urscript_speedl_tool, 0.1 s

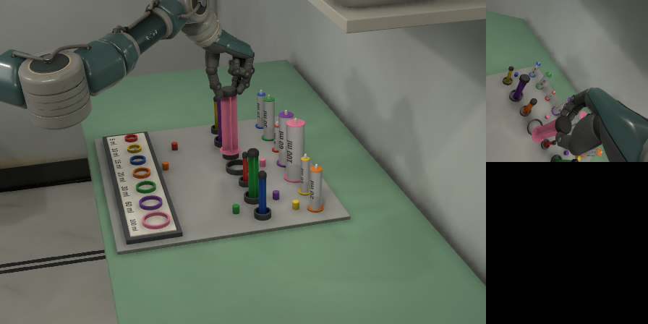R -40 604 1480, 1 100 0, 77 -1 63, 27, tips 15 25 124, 24 67 125, 6 67 125, -10 41 57, -21 41 52. Camera 805, -1 46 89, 100 2 0

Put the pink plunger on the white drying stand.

speedl(in_tool([-0.085, -0.214, -0.016, 0.00, 0.00, 0.00]), a=5)
rq_move(221)
set_thumb([0.000, 0.000, 0.000])
set_index([0.000, 0.000, 0.000])
set_middle([0.000, 0.000, 0.000])
set_ring([-0.003, 0.013, -0.009])
set_little([0.000, 0.000, 0.000])
